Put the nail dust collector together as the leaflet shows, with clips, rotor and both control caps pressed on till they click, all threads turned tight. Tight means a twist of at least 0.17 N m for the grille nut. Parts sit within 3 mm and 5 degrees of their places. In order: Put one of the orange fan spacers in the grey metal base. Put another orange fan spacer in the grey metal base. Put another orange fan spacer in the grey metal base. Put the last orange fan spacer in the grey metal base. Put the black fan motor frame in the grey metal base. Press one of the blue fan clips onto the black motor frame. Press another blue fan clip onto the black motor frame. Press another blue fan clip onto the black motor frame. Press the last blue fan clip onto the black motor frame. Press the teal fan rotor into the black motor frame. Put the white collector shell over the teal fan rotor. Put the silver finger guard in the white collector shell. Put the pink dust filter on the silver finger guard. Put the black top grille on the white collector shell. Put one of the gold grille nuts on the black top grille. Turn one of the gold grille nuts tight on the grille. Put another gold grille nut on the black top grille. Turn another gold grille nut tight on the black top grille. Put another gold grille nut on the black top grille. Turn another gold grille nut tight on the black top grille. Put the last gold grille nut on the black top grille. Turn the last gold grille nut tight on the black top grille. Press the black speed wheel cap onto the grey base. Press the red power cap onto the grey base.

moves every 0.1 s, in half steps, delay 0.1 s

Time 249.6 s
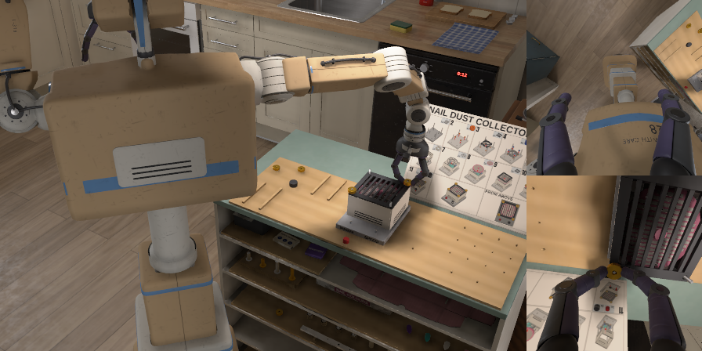C534 R602754615500600499417500556017t500483645i500517646e571650582 L400647607500600500597500522126t500575646i500426647e361581563

R498496496500612500500
R498494496500612500500
R498494496500614498500
R498494496500614498500
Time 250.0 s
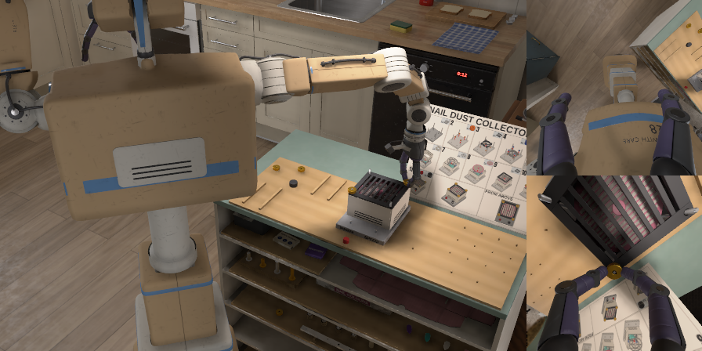C534 R602754615499600500487500599017t500483645i500517646e571650582 L400647607500600500597500522126t500575646i500426647e361581563

R498494496500614500500e498506506
R498494496500614500500
R498494498500614500500
R498494496500612500500e498506506
